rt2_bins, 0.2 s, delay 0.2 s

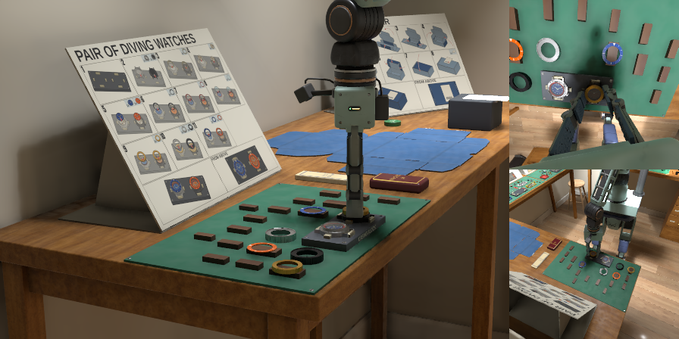R 456 -16 45, 0 0 -100, 28 -96 0, 40. Base. Camera 89 1231 399, 39 -89 -23, -92 -39 -2

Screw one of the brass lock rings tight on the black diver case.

0 128 128 128 128 126 43 192 128 128 128
